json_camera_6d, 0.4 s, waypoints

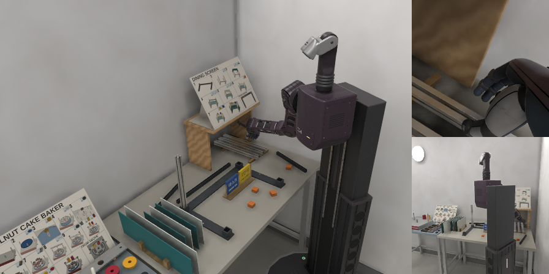R 263 7 2150, -24 71 66, 58 -43 69, 33, tips 12 17 104, 18 62 105, 3 63 105, -11 62 102, -23 64 92. Base. Camera 1157, -7 -87 -50
{"arm": {"position": [0.263, 0.007, 2.150], "rotation": [-0.777, -0.548, 0.310, 0.581, -0.435, 0.688], "gripper": 0.033, "thumb": [0.012, 0.017, 0.104], "index": [0.018, 0.062, 0.105], "middle": [0.003, 0.063, 0.105], "ring": [-0.011, 0.062, 0.102], "little": [-0.023, 0.064, 0.092]}, "base": [0.000, 0.000, 0.000]}

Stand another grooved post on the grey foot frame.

{"arm": {"position": [0.244, 0.028, 2.177], "rotation": [-0.779, -0.547, 0.306, 0.578, -0.439, 0.688], "gripper": 0.028, "thumb": [0.013, 0.018, 0.104], "index": [0.018, 0.059, 0.105], "middle": [0.003, 0.060, 0.104], "ring": [-0.010, 0.061, 0.102], "little": [-0.023, 0.063, 0.091]}, "base": [0.001, 0.000, -0.001]}
